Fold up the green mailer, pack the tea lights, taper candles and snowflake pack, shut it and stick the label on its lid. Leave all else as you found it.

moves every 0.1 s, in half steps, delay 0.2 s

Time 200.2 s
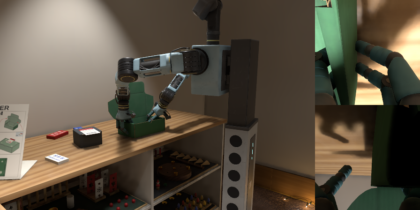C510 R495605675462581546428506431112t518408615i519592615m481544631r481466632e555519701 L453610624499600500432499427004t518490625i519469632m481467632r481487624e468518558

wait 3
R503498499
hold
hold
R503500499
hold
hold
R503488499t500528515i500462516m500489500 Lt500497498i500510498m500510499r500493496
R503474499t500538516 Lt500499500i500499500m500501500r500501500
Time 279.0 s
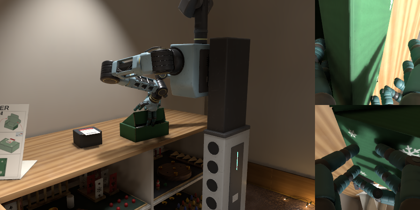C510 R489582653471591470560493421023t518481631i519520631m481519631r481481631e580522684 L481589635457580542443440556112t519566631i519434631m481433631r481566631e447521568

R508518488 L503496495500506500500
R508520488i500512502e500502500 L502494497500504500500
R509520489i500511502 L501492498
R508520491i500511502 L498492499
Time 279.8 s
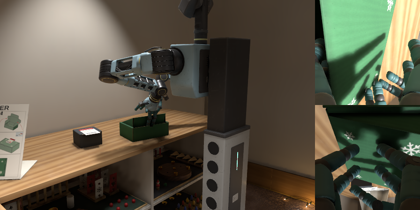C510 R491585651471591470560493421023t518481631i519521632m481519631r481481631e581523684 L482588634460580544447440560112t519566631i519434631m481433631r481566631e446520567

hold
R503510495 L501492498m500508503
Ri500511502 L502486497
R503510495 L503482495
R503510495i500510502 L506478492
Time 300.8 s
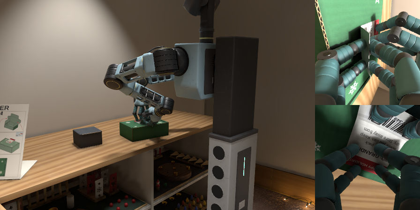C510 R477594643499600501448500415020t518481631i519517631m481519631r481481631e552525653 L486591629452548573473412540000t519505631i519491631m481492631r481507630e453526560

Ri500510502r500499500 Lt500510501i500491500m500491500r500510501
Li500491500m500493500r500506501
Ri500511502 Lt500504500i500492500m500496500
Li500493500m500499500
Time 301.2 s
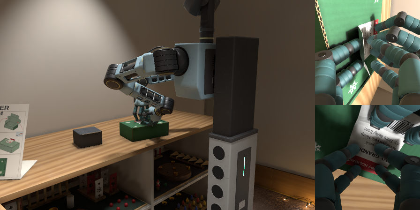C510 R477594643499600502448501415020t518481631i519518631m481519631r481482631e552525653 L486591629452548573473412540014t519514631i519484631m481485631r481515630e453526560

Rt500499500 Lr500501500
hold
Rr500498501 L502500497
L503498495i500494501
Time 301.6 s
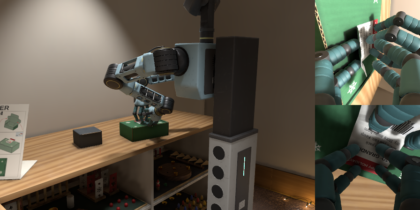C510 R477594643499600502448501415021t518481631i519519631m481519631r481481631e552525653 L486590629452548573473412540019t519517631i519482630m481483631r481516631e453525560

L504496493
L506496492
L509496487i500497500
Rm500499500 L512498482i500499500m500503499
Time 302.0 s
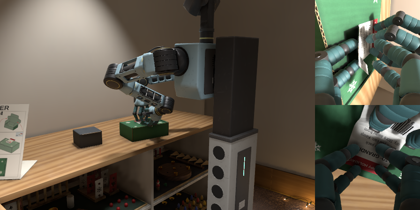C510 R477594643499600502448501415021t518481631i519519631m481519631r481481631e552525653 L486590628452548573473412540022t519517631i519478631m481481632r481517631e453525559

L517498475m500505498
L519498472i500501500
R502510501t500499500r500497501 L520500470i500501501m500507497
Ri500506502 L521500471i500502500m500508496
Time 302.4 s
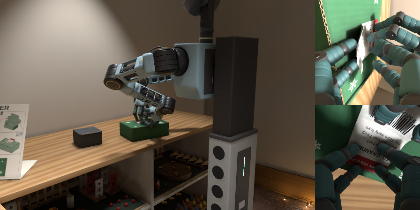C510 R477594643499600501448501415024t518481631i519522631m481519631r481482631e552525654 L487590626451548573474412540023t519517631i519478631m481478633r481517631e453526559

Ri500504502r500498501 L519500474m500509496
Ri500502501 L519498479i500501500m500509496
Rt500501500i500498500m500498500r500502500
Rt500505499i500491498m500493498r500507498 L511498491i500501500m500508495
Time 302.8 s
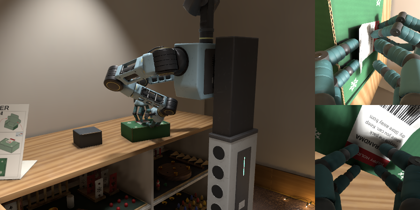C510 R477594643499600501448500415028t518480631i519525632m481518631r481481631e552525653 L489590623451548573474412540021t519517631i519480631m481480632r481517631e454527559

Rt500508498i500485496m500488496r500512496 Li500503500m500505497
Ri500485496m500490496 Lm500498501
Rt500502499i500489498m500497499r500504499 Lm500495503
Rt500498501i500498500m500504501r500497501
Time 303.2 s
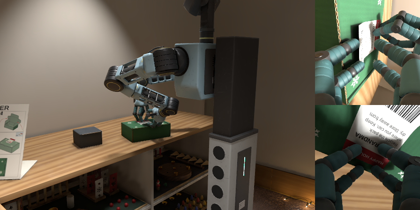C510 R476594643499600501447500415016t519486630i519519630m481511629r481488629e552525653 L491590621452548573473412540019t519517631i519482631m481488628r481517631e454528559

Rt500496502i500503501m500507502r500494502 Lm500496502
R503504499t500495502i500504502r500494502 L499496494500498500500
R503500499i500505502m500506502r500495502 L496492488499496497500m500498501
R502498501r500495502 L487486477498488492500
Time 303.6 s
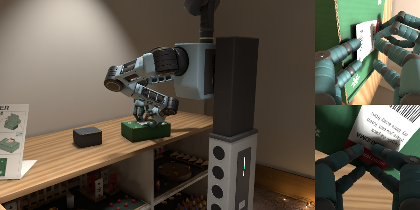C510 R477594643499600502447501415009t519487629i519512629m481511628r481489629e552525653 L491590621452548573473412540017t519517631i519483631m481484631r481517631e454528559

R502492501i500504501 L474480466498480484500m500501500
R503488499t500497501i500503501m500503501 L455476456498468477500
R504484498t500497501i500503501m500504501r500496501 L437472451497458469500
R507484490m500503501 L429472448495450463500
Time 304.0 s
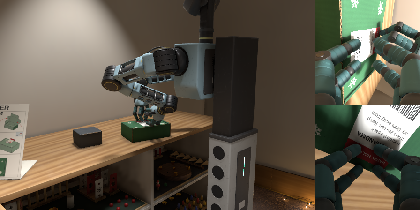C510 R477594643499600502447501415016t519484630i519516630m481515630r481485630e552525653 L489588617450551570467414539017t519517631i519483631m481482631r481517631e452527556

R510486485r500498500 L434476452495450463500e465478426
L459486468498466474500
R506496494500502500500 L484494485
hold
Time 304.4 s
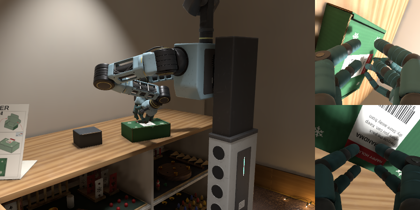C510 R477591642499600502448501415021t519481631i519519631m481519631r481481631e553524654 L476583607445565552438426527017t519517631i519483631m481483631r481517631e445524543

L501500498
hold
hold
R504498498 L498498496499496497500
R507496493 L494496491498490492500
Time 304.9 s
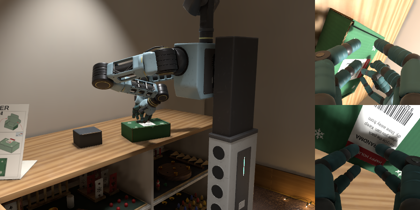C510 R478591642499600502447501415021t519481631i519519631m481519631r481481631e553524655 L475583606445567550435428524017t519517631i519483631m481483631r481517631e444523540

R515494481500502500500 L485494476496474481500
R523494465500504500500 L478492461495458471500
R529494452500506500500 L474494449495448461500
R532496447500506500500 L474494445494444458500
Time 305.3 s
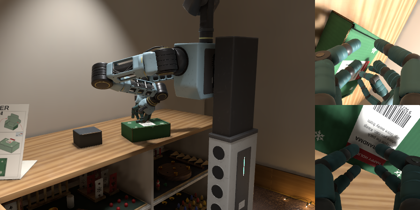C510 R479591640499600502447501415021t519481631i519519631m481519631r481481631e553524655 L473583604446570546430432521017t519517631i519483631m481483631r481517631e443523538

R531498449500506500500 L475496443494444458500
R528502454498506499500 L477496444494444458500
R523508465 L476496446494444458500
R518512473 L474496445494444458500
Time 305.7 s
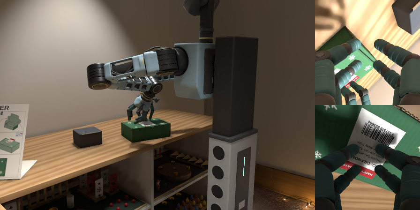C510 R484590632499600503444501417021t519481631i519519631m481519631r481481631e556525657 L469582595453584527412452497017t519517631i519483631m481483631r481517631e441523528

R514516483500502500500 L474496445494444458500
R509518489 L475496443494444458500
R507518493 L477498444493446460500
R503514495 L478498447495448461500
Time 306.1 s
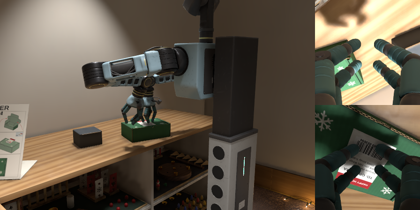C510 R487592627499600502442501419021t519481631i519519631m481519631r481481631e557526657 L465582585470595511409475467017t519517631i519483631m481483631r481517631e441520514

R502510497 L480498454494454465500
R503506499 L484498463495464471500
R503506499 L491498477497478483500
L497498491498490492500
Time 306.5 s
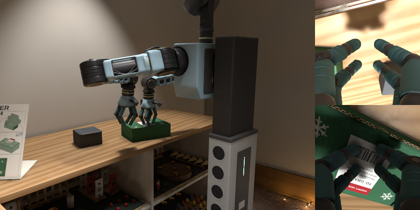C510 R487594626499600502442501419021t519481631i519519631m481519631r481481631e557528656 L461582576490599503419493442017t519517631i519483631m481483631r481517631e443517501

hold
hold
Rm500501500
Rm500502500 L503500499
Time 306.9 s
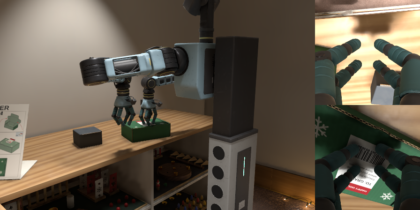C510 R487594626499600503442501419021t519481631i519519631m481518631r481481631e557528656 L460582572500600500427500432017t519517631i519483631m481483631r481517631e444516498

Ri500501500
hold
Rm500501501 L504500501
hold
hold
Rr500501501
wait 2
R510490499t500487500i500512500m500515500r500487500 Lt500512500i500488500m500488500r500512500
R519474500t500481500i500519500m500526500r500477500 Lt500521500i500479500m500479500r500521500
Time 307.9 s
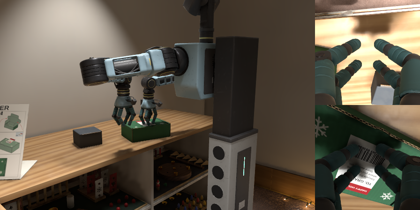C510 R487594626499600503442502419022t519481631i519519631m481519631r481481631e557528656 L460582572500600500427500432017t519517631i519483631m481483631r481517631e444516498

R538452501m500524499r500477499e528474526
R562440505m500510499r500489499 Lr500512500
R591440515498502499500m500500499r500498500
R613448524498504499500m500496500r500502500
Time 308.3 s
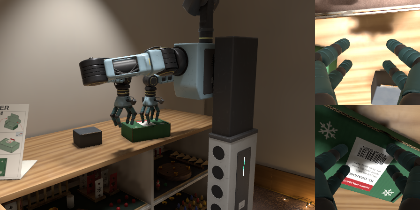C510 R491589626499600502442501419056t519463631i519535631m481541631r481461631e559526658 L460582572500600500427500432054t519536631i519465631m481466632r481535631e444516498

R627462543498508499500
R635476558498512499500
R637486569498516496500
R637494576498516496500e654474510
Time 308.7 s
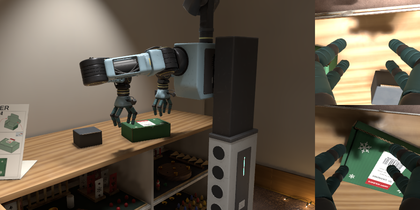C510 R510581631498600502439500421060t519462631i519538631m481539631r481461631e575521667 L460582572500600500427500432059t519538631i519462631m481463631r481538631e444516498

R633496578498516496500
R626496574499516497500
R611498564499514497500
R592498553499512497500
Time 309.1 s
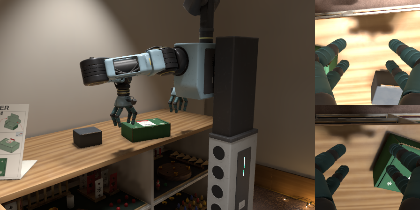C510 R533580645499600501432500427060t519462631i519538631m481538631r481462631e602517670 L460582572500600500427500432059t519538631i519462631m481463631r481538631e444516498

R559500534499508497500
hold
hold
hold
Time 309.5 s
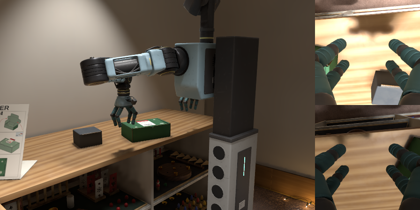C510 R547579653499600500427500432060t519462631i519538631m481538631r481462631e622514665 L460582572500600500427500432059t519538631i519462631m481463631r481538631e444516498

hold
R503498499
hold
hold
hold
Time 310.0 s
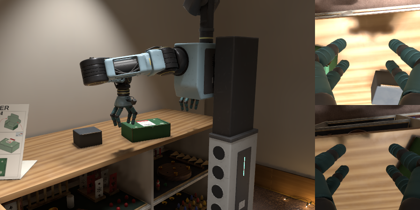C510 R547579654500600500427500432060t519462631i519538631m481538631r481462631e623514665 L460582572500600500427500432059t519538631i519462631m481463631r481538631e444516498

hold
L501498498
hold
hold
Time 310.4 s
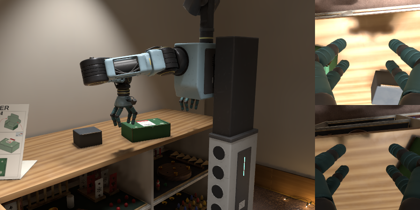C510 R548579654500600500427500432060t519462631i519538631m481538631r481462631e623514665 L460582572500600500427500432059t519538631i519462631m481463631r481538631e444516498

hold
hold
hold
hold
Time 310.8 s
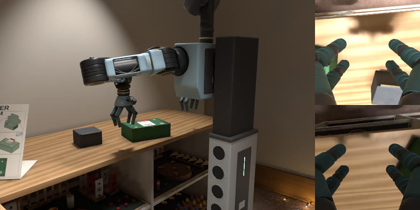C510 R548579654500600500427500432060t519462631i519538631m481538631r481462631e623514665 L460582572500600500427500432059t519538631i519462631m481463631r481538631e444516498

done
